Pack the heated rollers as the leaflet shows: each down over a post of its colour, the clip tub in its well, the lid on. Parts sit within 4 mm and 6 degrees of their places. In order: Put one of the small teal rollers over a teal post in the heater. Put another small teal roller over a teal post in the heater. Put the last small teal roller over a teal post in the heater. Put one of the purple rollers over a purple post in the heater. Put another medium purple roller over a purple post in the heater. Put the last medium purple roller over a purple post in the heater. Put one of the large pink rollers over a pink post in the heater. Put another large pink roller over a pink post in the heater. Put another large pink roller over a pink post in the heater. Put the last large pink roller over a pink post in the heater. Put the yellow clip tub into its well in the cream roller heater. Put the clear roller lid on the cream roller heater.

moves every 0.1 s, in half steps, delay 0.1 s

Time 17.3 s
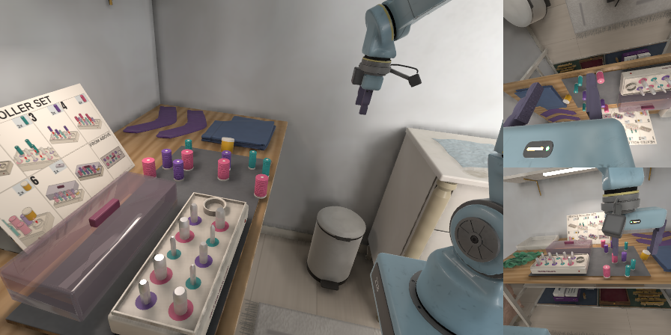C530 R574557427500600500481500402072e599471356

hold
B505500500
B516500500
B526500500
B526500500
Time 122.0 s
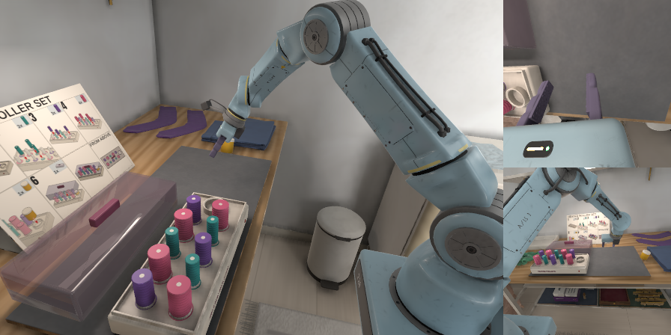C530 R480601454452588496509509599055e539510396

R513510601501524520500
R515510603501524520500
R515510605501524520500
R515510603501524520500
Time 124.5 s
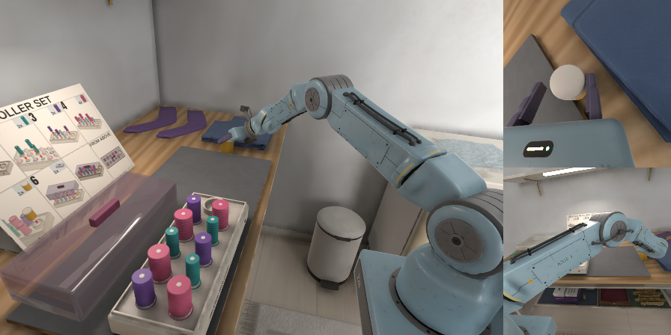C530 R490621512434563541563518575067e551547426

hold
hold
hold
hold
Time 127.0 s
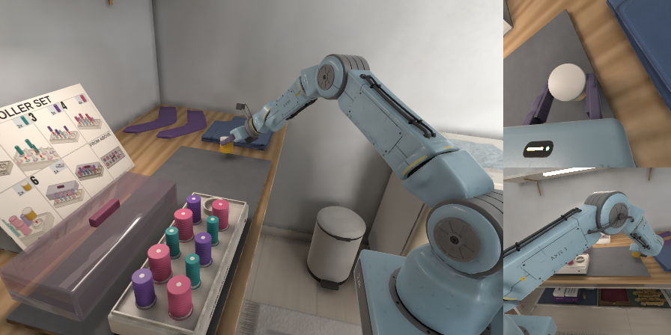C530 R488614495426562525542514590048e556535424

R490484414504462500500
R492484414502462500500
R492486414502462502500
R492486414504462502500
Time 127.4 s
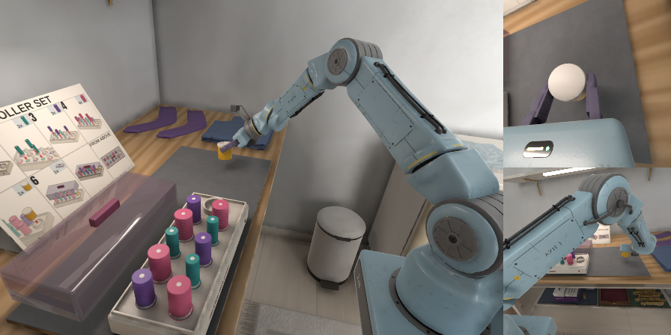C530 R486611478422562508519512598048e559527421

R492486414504462502500
R492484414502462502500
R492484416502462502500
R494484416502462502500
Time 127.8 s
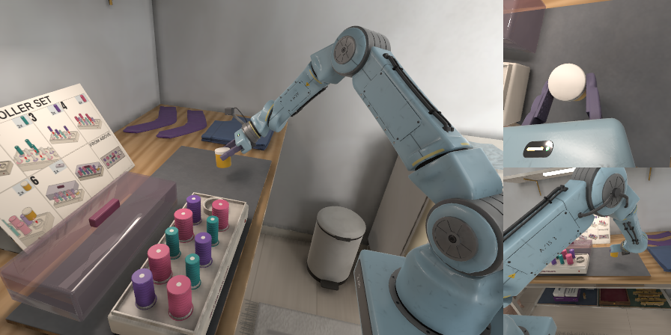C530 R484608460422561487491509599048e561521419

R494486414502462502500
R494486416502462502500
R494484416502462502500
R494484416502462502500
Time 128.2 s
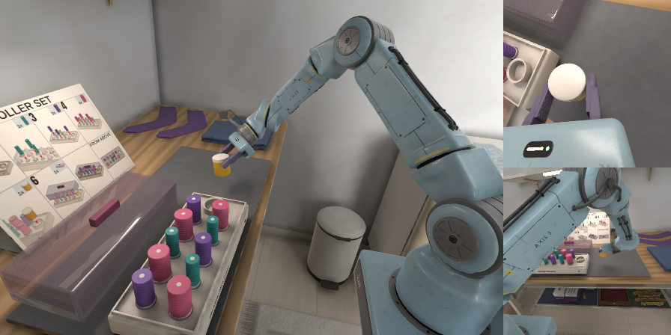C530 R483605441427560467463506593048e560516415

R494484414502462504500
R494486414500462504500e494490490
R496484418500462504500
R496484418500462504500
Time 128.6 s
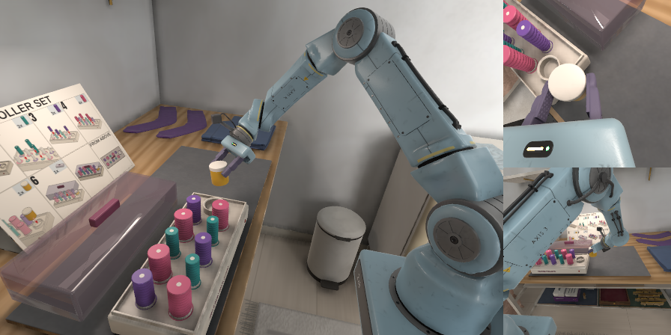C530 R481601421439559447436503577048e558513412

R496484418502462504500
R496488424500466502500
R497492434500470502500
R498506458500480502500
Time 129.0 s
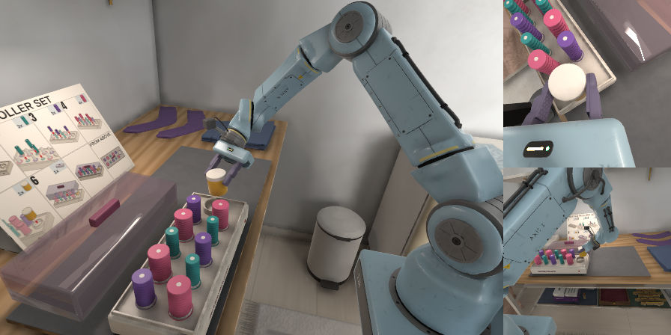C530 R480598403454558433418501557048e555511409

R501520482500490500500
R500516494
hold
R500500500
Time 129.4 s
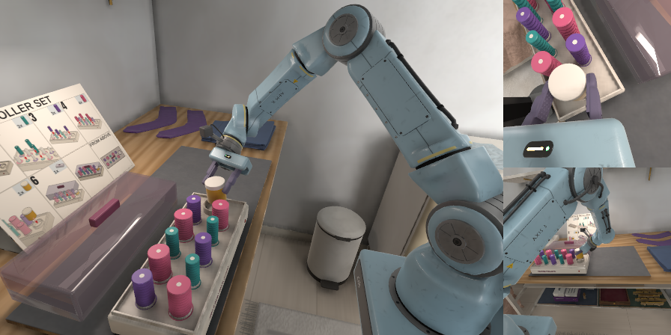C530 R480600399459558430414500551048e552512408

hold
hold
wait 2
R500506500496500508500
R498510498495500512500
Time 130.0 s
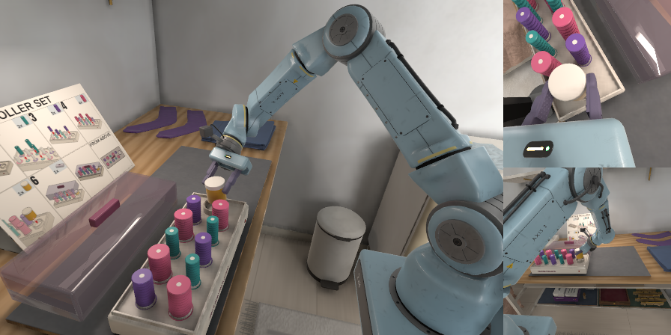C530 R480600399459558430414500551048e552512408

R498514498495500510500
R500514498496500506500
R500518500498500504500
R500520500
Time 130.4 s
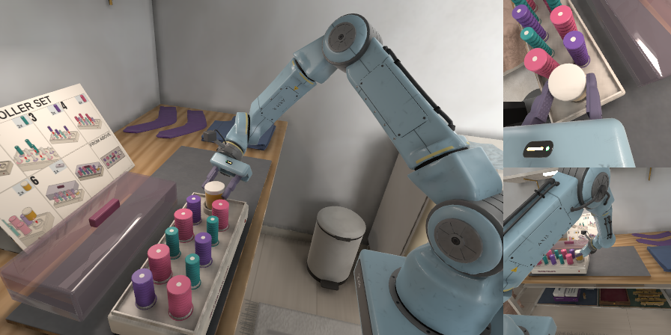C530 R480604399454552428414496551048e554516412

R500520500
R500518500
hold
hold
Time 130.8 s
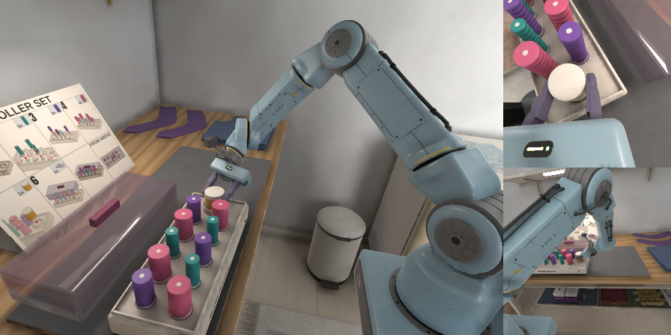C530 R480607399454551427414495551048e553519414

R500504500
hold
R500504500502500500518
hold
R500502500500500500500
hold
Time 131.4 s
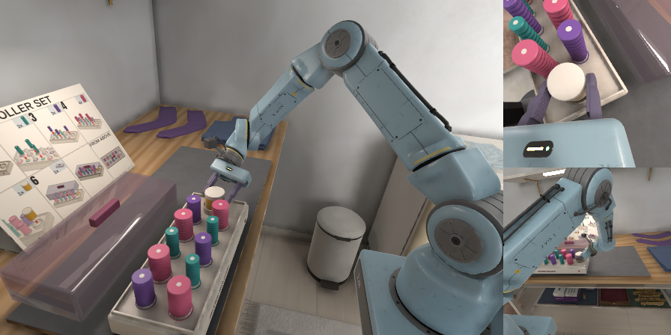C530 R480608399454552428414495551059e553519414

hold
hold
R498478502
R494454502
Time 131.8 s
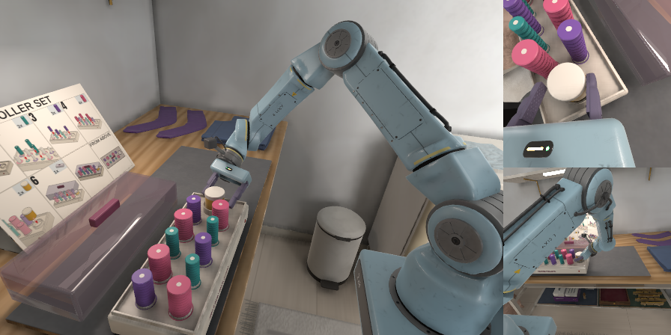C530 R480607399454552428414495551066e553520414

R494434498502500498500
R492428494504498496500e510452467
R475442485514496491500
R455468476521494487500
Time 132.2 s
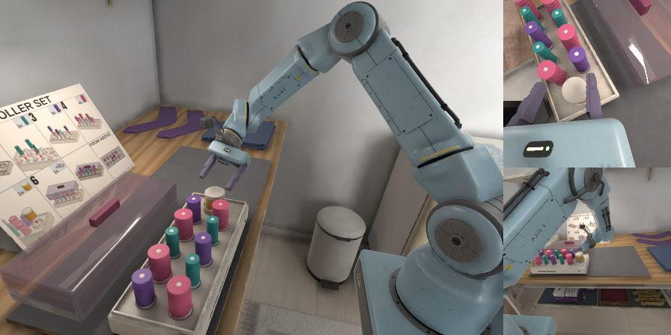C530 R478593399456555429414496550066e555511409

R440490471527492485500
R441504473529492485500
R439510473529492485500
R439510473529492485500
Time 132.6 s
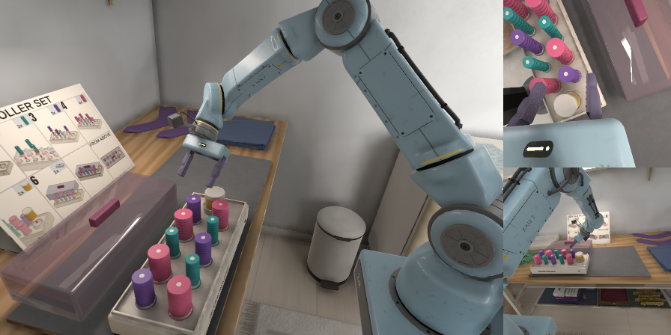C530 R466592392468573439410496544066e544506396

R441510475529492485500
R441508475531492486500
R439508475531492486500
R439508475531492486500
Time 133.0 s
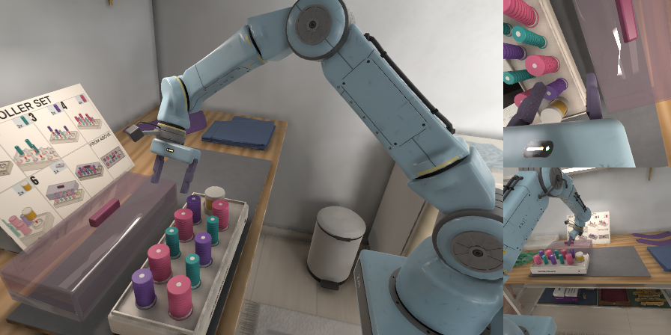C530 R452594387480588456407498537066e530508383

R439508475531492486500
R439508473531492488500
R439508475531492488500
R441508479530492491500
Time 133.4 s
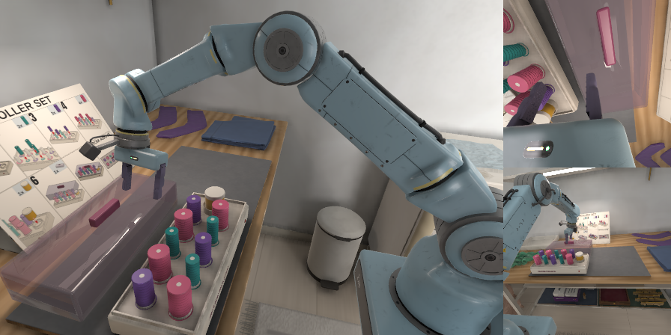C530 R439595381492597477405499530066e517515370

R445508479528492491500
R451504482526494493500
R463504486520496495500
R480502491512496497500
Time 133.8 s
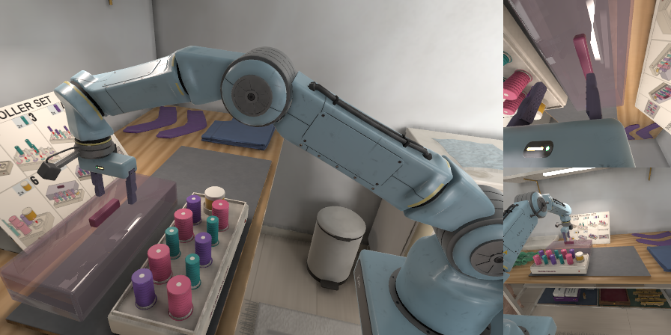C530 R427596377499600496403500525066e506527358

R490500497
hold
hold
hold
hold
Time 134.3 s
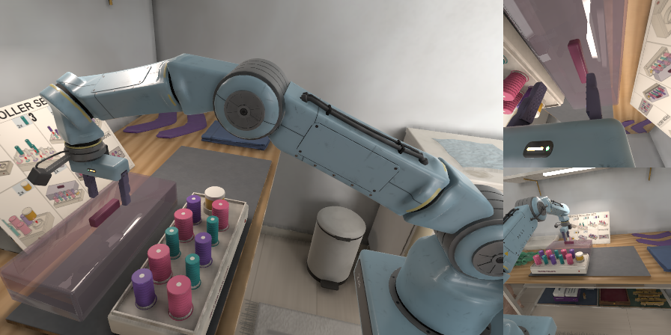C530 R426597376500600500403500524066e504531356

R500520502500500500469
R500540502
R500548502
R502542502
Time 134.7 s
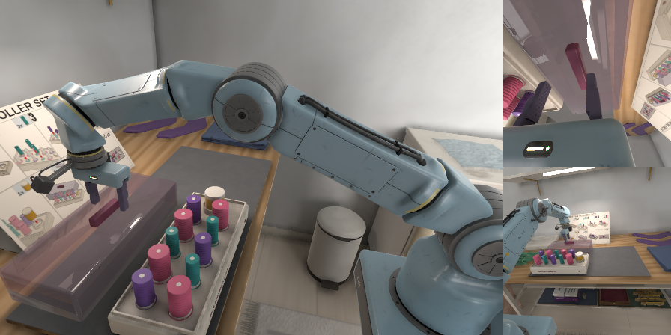C530 R426601376500600500403500524059e503533356

R504534500
R504524500
R502512500
R502504500
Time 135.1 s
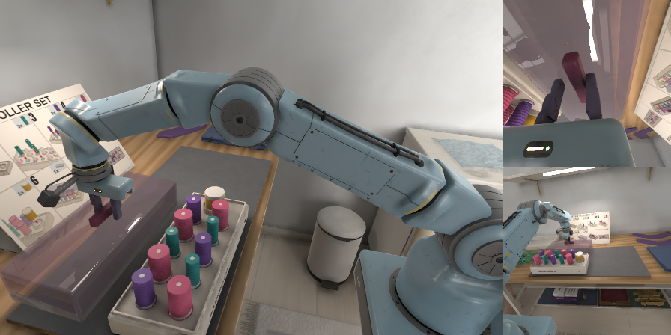C530 R426609376500600500403500524035e503535356

hold
hold
R500500500500500500465
hold
hold
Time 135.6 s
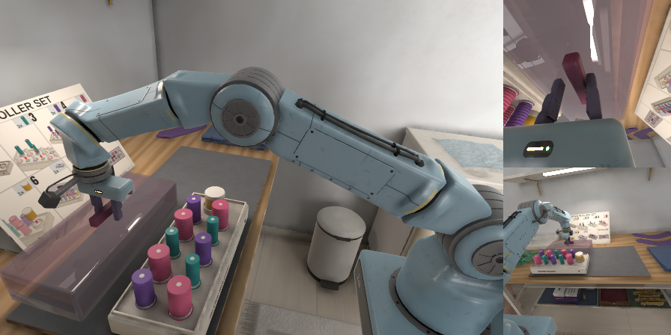C530 R426609376500600500403500524035e503534356

hold
hold
hold
hold
